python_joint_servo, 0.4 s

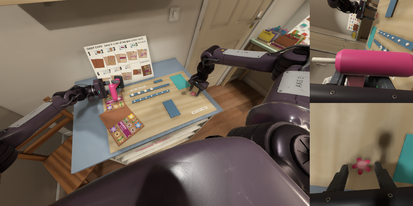R joints 106 69 -127 83 -68 8 1, 465 -479 36, 0 0 -100, 97 23 0, 52. L joints 68 32 -89 61 -13 58 -23, 619 7 144, 1 -99 -12, -18 11 -98, 48. Torso joints 701. Base. Head -23 55. Camera 123 -29 601, 53 -22 -82, -38 -92 0
right.servo_j([1.846, 1.203, -2.220, 1.456, -1.184, 0.139, 0.022])
right.gripper.move(0.052)
left.servo_j([1.188, 0.562, -1.551, 1.059, -0.228, 1.008, -0.398])
left.gripper.move(0.048)
torso.move(0.701)
base.move(0.000, 0.000, 0.000)
head.move(-0.395, 0.959)

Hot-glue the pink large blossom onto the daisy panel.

right.servo_j([1.815, 1.197, -2.222, 1.446, -1.152, 0.137, 0.023])
left.servo_j([1.188, 0.563, -1.550, 1.060, -0.227, 1.007, -0.398])
left.gripper.move(0.047)
